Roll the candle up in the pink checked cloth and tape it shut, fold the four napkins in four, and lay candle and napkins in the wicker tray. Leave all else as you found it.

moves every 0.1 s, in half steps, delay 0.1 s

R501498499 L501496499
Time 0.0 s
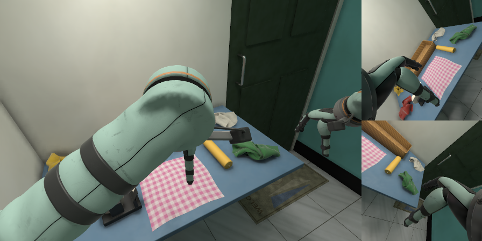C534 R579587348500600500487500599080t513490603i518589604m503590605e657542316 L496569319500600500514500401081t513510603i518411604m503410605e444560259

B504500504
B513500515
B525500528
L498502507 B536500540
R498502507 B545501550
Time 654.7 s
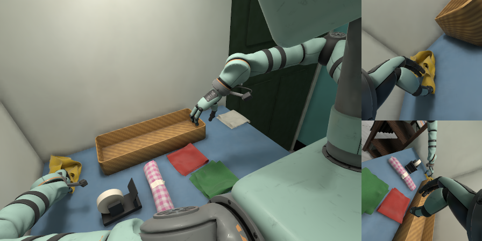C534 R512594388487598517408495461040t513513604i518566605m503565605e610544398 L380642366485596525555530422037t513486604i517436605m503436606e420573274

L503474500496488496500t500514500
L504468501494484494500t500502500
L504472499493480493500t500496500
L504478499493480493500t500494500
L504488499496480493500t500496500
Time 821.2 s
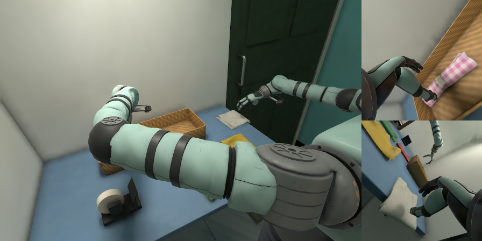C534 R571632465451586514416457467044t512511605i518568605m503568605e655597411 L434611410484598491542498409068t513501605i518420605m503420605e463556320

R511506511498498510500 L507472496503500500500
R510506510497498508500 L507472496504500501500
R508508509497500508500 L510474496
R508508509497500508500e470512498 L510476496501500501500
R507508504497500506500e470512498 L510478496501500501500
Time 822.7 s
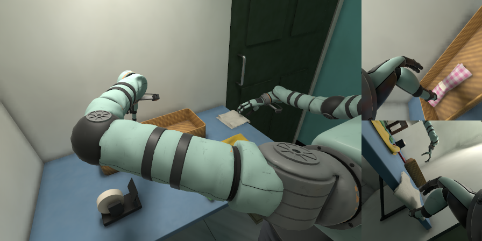C534 R573642469438578508424442469052t512507605i518572605m503572605e641603409 L443597408482598500542507410068t513501605i518420605m503420605e461548313

R500506497 L525486498504500499500
R501506496 L524488496504500499500
R500504494 L524490496504500499500
R500502494 L524490496504500499500
R499502496 L523490498504502499500
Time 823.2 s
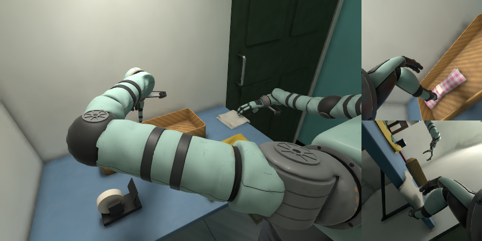C534 R572645469437577508425442469052t512507605i518572605m503572605e638602410 L450594408483598504542511410068t513501605i518420605m503420605e461546311

R499502496 L524490496506502500500
R500500494 L524490496507500499500
R500500494 L524490496506500497500
R500500494 L524492496504500499500
R497498494 L525494498506500500500
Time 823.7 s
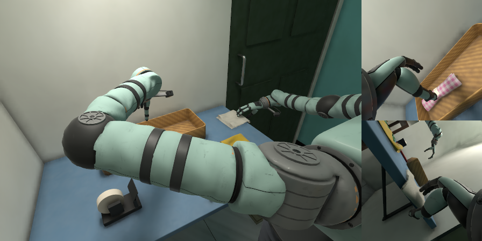C534 R572646469437577508425442469052t512507605i518572605m503572605e636602410 L456592408484598509542515410068t513501605i518420605m503420605e461546309

R496498493 L524494499
R494498491 L523494498501500499500
R493496490 L523496498
R490494490500500503500 L517498497
R492496491 L514498497
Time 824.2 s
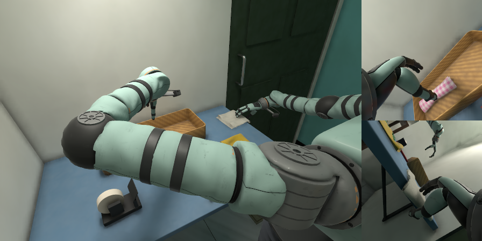C534 R570647468437577508425442470052t512507605i518572605m503572605e636603409 L462591408485598512542517411068t513501605i518420605m503420605e461545309

R496496493500500500500
hold
hold
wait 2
R500494494
hold
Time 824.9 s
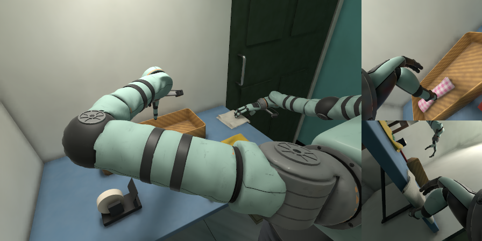C534 R569647467437577507425441470052t512507605i518572605m503572605e635603409 L464591408485598512542517411068t513501605i518420605m503420605e461545309

hold
hold
R503494494
R500490494
R500488494
R500486494
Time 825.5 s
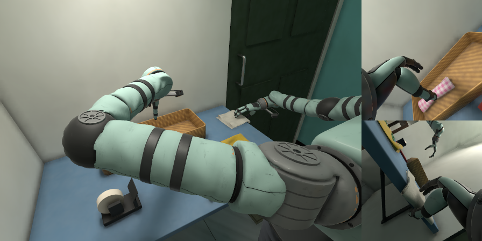C534 R568646467437577508425441470052t512507605i518572605m503572605e637604408 L464591408485598512542517411068t513501605i518420605m503420605e461545309

R499486496
R499486496
R500484494
R500484494
R499486496e494504497
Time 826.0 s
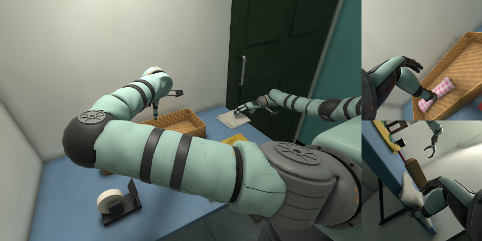C534 R568643467437577507425441470052t512507605i518572605m503572605e639605408 L463591408485598512542517411068t513501605i518420605m503420605e461545309

R499486496e493502498
R499486496e497498500
R499486496e497496500
R499490496
R499490496
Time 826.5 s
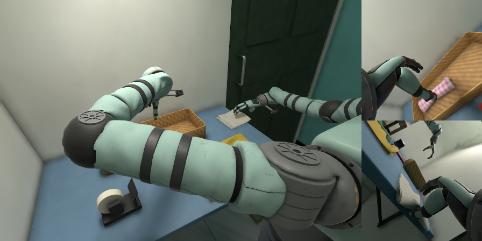C534 R567641466437577507425441470052t512507605i518572605m503572605e640606407 L463591408485598512542517411068t513501605i518420605m503420605e461545309

hold
hold
hold
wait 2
R501498499
hold
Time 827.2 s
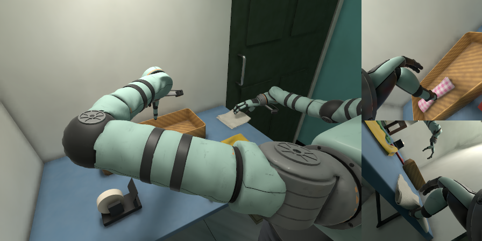C534 R566640466437577507425441470052t512507605i518572605m503572605e640606407 L464591408485598512542517411068t513501605i518420605m503420605e461545309

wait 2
Rt500506500i500495500m500495500
hold
R503496497i500495500m500495500
Rt500504500i500495500m500495500
Rt500504500i500495500m500495500
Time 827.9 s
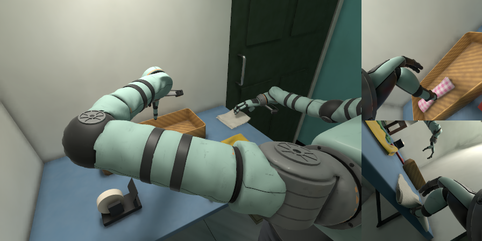C534 R566640466437577507425441470042t512512605i518567605m503567605e640606407 L464591408485598512542517411068t513501605i518420605m503420605e461545309

Rt500504500i500495500m500495500
Rt500504500i500495500m500495500
Rt500504500i500495500m500495500
Rt500505500i500495500m500495500
Rt500505500i500495500m500495500
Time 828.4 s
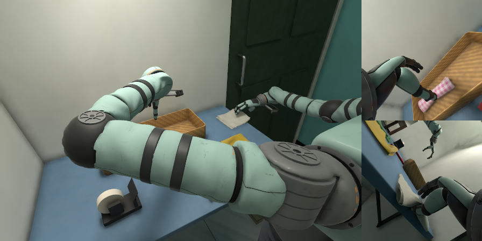C534 R566640466437577507425441470029t512518605i518559605m503559605e640606407 L464591408485598512542517411068t513501605i518420605m503420605e461545309

Rt500505500i500495500m500495500
Rt500505500i500495500m500495500
Rt500505500i500495500m500495500
Rt500505500i500495500m500495500
Rt500505500i500495500m500495500
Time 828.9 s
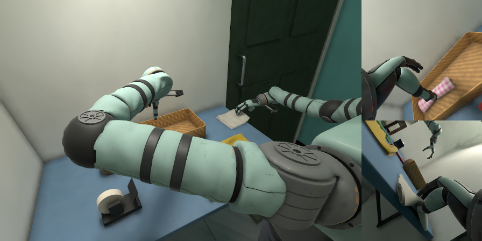C534 R566640466437577507425441470014t513525605i518552605m503552605e640606407 L464591408485598512542517411068t513501605i518420605m503420605e461545309

Rt500505500i500494500m500495500
Rt500506500i500494500m500495500
Rt500506500i500494500m500495500
Rt500506500i500494499m500495500
Rt500506499i500493498m500494499
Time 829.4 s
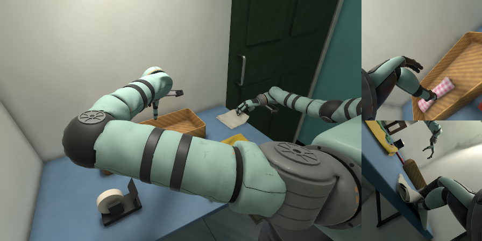C534 R566640466437577507425441470001t513531605i518545606m503545606e640606407 L464591408485598512542517411068t513501605i518420605m503420605e461545309

Rt500508499m500494499
Rt501509497i499494498m500497498
Rt501517494i498489496m501495497
Rt503525490i497483493m501492496
R503498497t503526489i497482492m501491496
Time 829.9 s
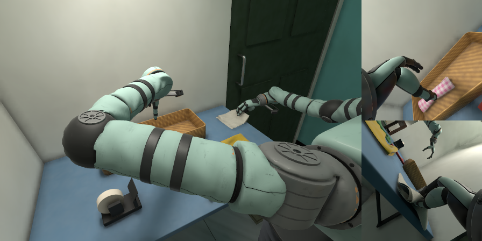C534 R566640466437577507425441470000t512531606i518544606m503542606e640606407 L464591408485598512542517411068t513501605i518420605m503420605e461545309

hold
R504500499
R504500499t503527489
R504500499
R504500499
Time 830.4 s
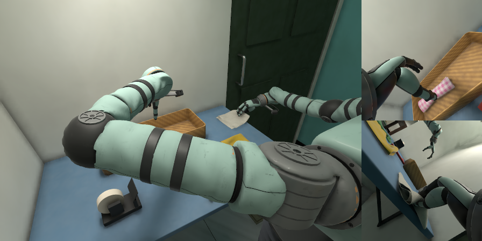C534 R567641466437577507425441470000t512531606i519543606m504542606e639606407 L464591408485598512542517411068t513501605i518420605m503420605e461546309

R504498499
R506498497
R506500497
R504500499
R504498499
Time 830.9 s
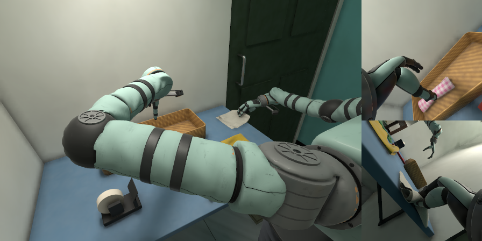C534 R568642467436577507425441469000t512531606i519543606m504542606e639606408 L464591408485598512542517411068t513501605i518420605m503420605e461545309

R504500499
R506500497
R506500497
hold
Rt503528489
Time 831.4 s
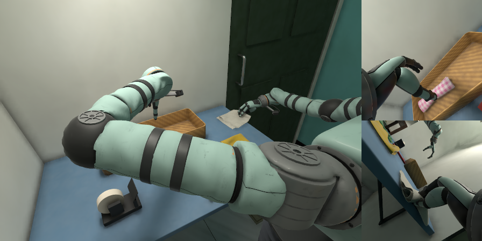C534 R569642467436577507425441470000t512531606i519543606m504542606e639605408 L464591408485598512542517411068t513501605i518420605m503420605e461545309

R503500497
Rm501491495
hold
hold
hold
hold
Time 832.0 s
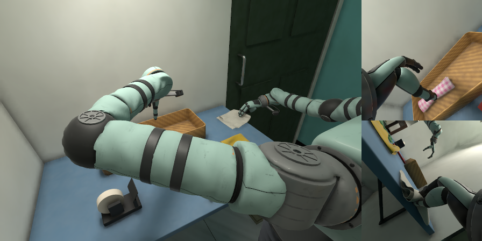C534 R569642467436577507425441470000t513531606i519543606m507542606e639605408 L464591408485598512542517411068t513501605i518420605m503420605e461546309

hold
R501492496501500499500
R500484497501500496500
R500476497503500494500
R497468497504500493500
R496466496503500492500
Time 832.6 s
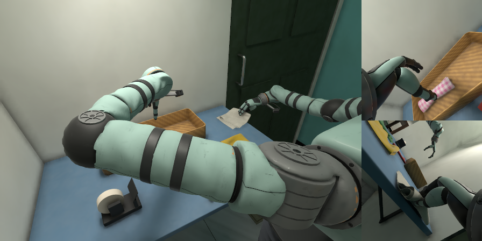C534 R569639467439579509423444469000t513531606i519543606m507542606e641606408 L464591408485598512542517411068t513501605i518420605m503420605e461546309

R497466497504500490500
R496466496504500490500
R493466496503500492500
R492466494504500493500
R492464494504500493500
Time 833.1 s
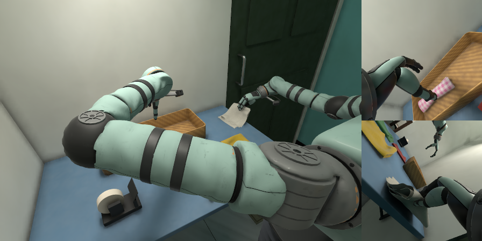C534 R567631467447584512418453467000t513531606i519543606m507542606e645603409 L464591408485598512542517411068t513501605i518420605m503420605e461545309

R490466493503500492500
R490468493503500492500
R492468494503500492500
R490466496503500492500
R489466494503498492500
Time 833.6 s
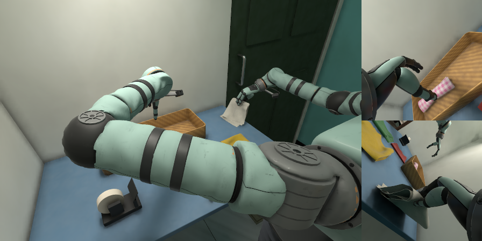C534 R564623466454588515415461466000t513531606i519543606m507542606e646600411 L464591408485598512542517411068t513501605i518420605m503420605e461545309

R489468494503498492500
R489468494504500493500
R489468494504500493500
R489466494503498492500
R489468494503498492500
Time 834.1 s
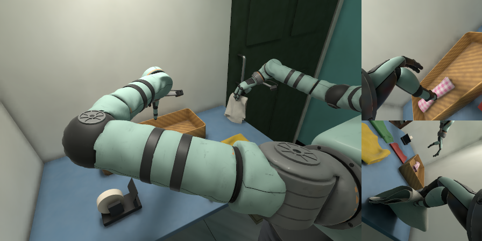C534 R561615465461590518412469464000t513531606i519543606m507542606e645594414 L464591408485598512542517411068t513501605i518420605m503420605e461545309

R489468494503498494500
R489466494503498494500
R492468494502500493500
R492468494503500494500
R492468497503498494500
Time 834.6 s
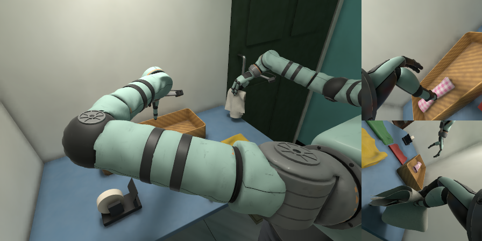C534 R558607464467592519411476462000t513532606i519543606m507542606e642588417 L463591408485598512542517411068t513501605i518420605m503420605e461545309

R492468497503498494500
R492466497503500494500
R492466497501500496500
R492468497501498496500
R492468497
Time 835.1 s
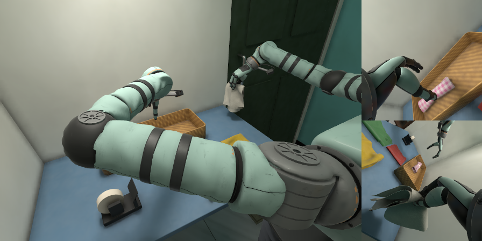C534 R555598464471594521410481460000t513532606i519543606m507542606e639581418 L463591408485598512542517411068t513501605i518420605m503420605e461545309

R492468497
R490468496e487474504
R490468496
R492470497
R493476496
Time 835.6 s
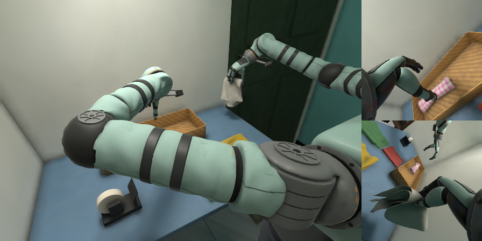C534 R552590464472594521410482460000t513532606i519543606m507542606e636575420 L463591408485598512542517411068t513501605i518420605m503420605e461545309

R497484497
R500488497
hold
hold
R501498499
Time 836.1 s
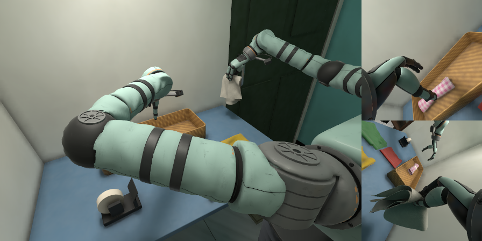C534 R551588463472594521410482460000t513532606i519543606m507542606e634573420 L463591408485598512542517411068t513501605i518420605m503420605e461545309

hold
hold
hold
hold
hold
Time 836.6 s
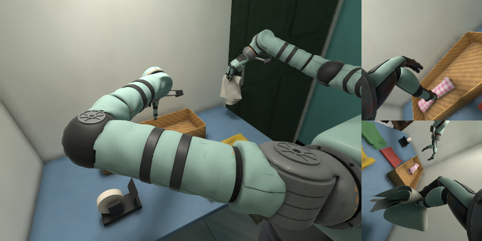C534 R551588463472594521410482460000t513532606i519543606m507542606e634573420 L463591408485598512542517411068t513501605i518420605m503420605e461545309

hold
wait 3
B500503500
B500513500
B500527500
R492496491501500499500 B500539500
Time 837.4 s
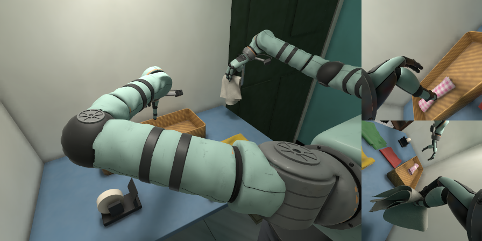C534 R550588463471594521410482460000t513532606i519543606m507542606e632573419 L463591407484598511542517411068t513501605i518420605m503420605e459545308

B500549500
B500556500
R500496497 B500559500
B500558500
B501553500
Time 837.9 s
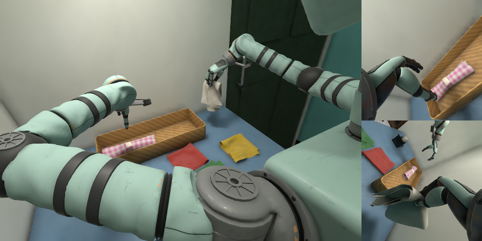C534 R523588450472594521410483460000t513532606i519543606m507542606e607573407 L436592395485598512542517411068t513501605i518420605m503420605e434545296

B501545500
B500535500
B500522500
L511492500
hold
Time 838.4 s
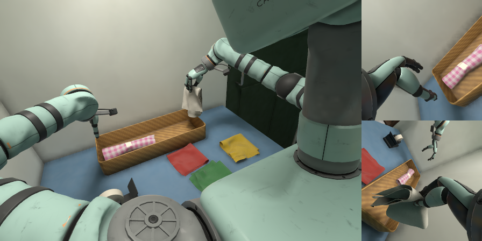C534 R502588441473594522410483460000t513532606i519543606m507542606e588573398 L415592386485598512542517411068t513501605i518420605m503420605e414545288

hold
hold
hold
hold
hold
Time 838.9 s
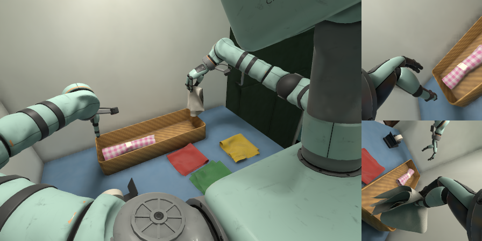C534 R504588442472594521410482460000t513532606i519543606m507542606e587573398 L416591386485598512542517411068t513501605i518420605m503420605e414545287

hold
hold
hold
hold
hold
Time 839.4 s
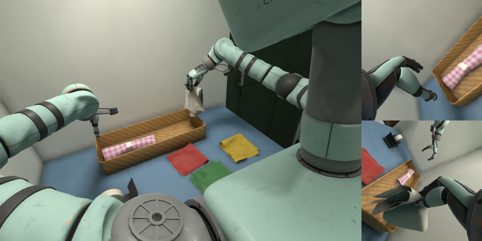C534 R503588442472594521410482460000t513532606i519543606m507542606e587573398 L416591386485598512542517411068t513501605i518420605m503420605e414545287

hold
hold
hold
hold
hold
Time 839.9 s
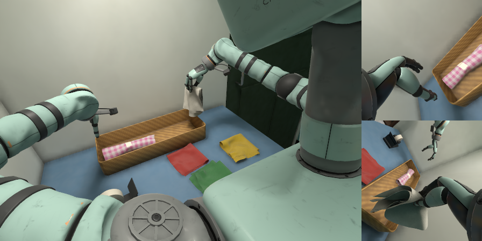C534 R503588442472594521410482460000t513532606i519543606m507542606e587573398 L416591386485598512542517411068t513501605i518420605m503420605e414545287

hold
hold
hold
hold
hold
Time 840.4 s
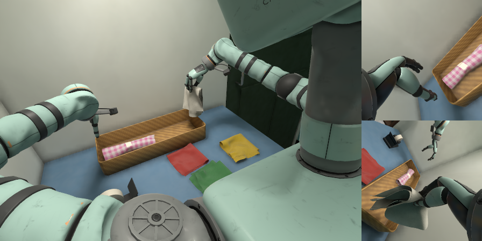C534 R503588442472594521410482460000t513532606i519543606m507542606e587573398 L416591386485598512542517411068t513501605i518420605m503420605e414545287

hold
hold
hold
hold
hold
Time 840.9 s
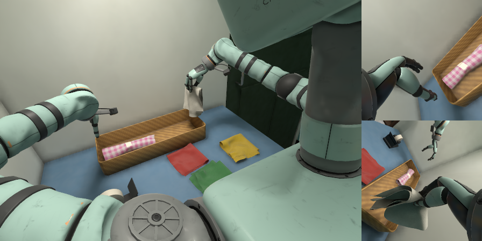C534 R503588442472594521410482460000t513532606i519543606m507542606e587573398 L416591386485598512542517411068t513501605i518420605m503420605e414545287

hold
hold
hold
hold
hold
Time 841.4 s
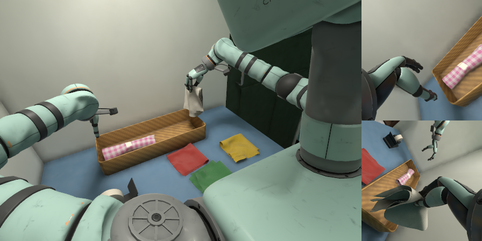C534 R503588442472594521410482460000t513532606i519543606m507542606e587573398 L416591386485598512542517411068t513501605i518420605m503420605e414545287

hold
hold
R494496494
R486496491499502504500
R478498488497502506500
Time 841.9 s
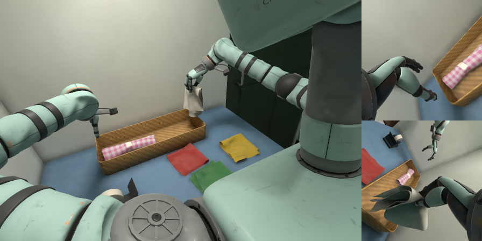C534 R503588441472594521410482460000t513532606i519543606m507542606e587573398 L416591386485598512542517411068t513501605i518420605m503420605e414545287

R472500485498502507500
R471500484497504508500
R469500483497504508500
R468500484497504508500
R469502485497504508500
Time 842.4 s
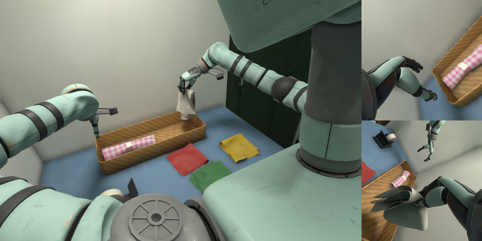C534 R494588438467592520410475463000t513532606i519543606m507542606e583575397 L416591386485598512542517411068t513501605i518420605m503420605e414545287

R469502485497504508500
R469502485497502508500
R469504485497502508500
R471504484497504508500
R471506484498504510500
